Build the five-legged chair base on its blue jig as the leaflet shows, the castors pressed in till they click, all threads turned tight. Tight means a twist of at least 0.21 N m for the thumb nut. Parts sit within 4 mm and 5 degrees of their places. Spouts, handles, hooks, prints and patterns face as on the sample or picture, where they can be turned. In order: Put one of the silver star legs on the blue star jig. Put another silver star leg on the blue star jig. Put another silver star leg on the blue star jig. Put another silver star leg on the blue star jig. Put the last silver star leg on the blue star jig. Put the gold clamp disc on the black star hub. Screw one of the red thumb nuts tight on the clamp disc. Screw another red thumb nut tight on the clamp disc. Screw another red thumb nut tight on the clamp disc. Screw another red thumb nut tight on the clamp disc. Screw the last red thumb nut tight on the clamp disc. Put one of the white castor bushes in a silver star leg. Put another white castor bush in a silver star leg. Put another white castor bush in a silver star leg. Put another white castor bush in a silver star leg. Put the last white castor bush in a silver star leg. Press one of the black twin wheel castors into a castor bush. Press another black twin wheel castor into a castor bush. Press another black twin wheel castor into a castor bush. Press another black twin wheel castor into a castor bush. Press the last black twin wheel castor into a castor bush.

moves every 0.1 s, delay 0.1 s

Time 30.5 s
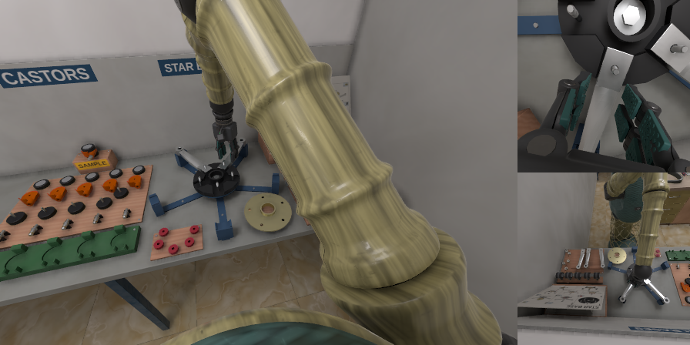C541 R473625427500600500406500535044e493489336 E476542

R546487488499494500500
R550495487499494500500
R551499487500493499500
R551502486500493499500
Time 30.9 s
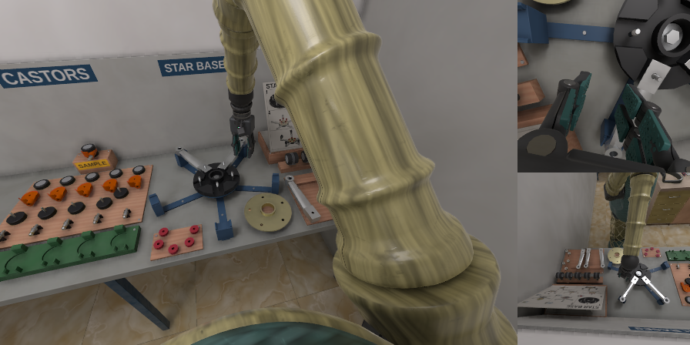C541 R490620422500600499404500527044e503481334 E476542

R550503486500494499500
R550504487499494500500
R551504487499494500500
R550504486500494499500
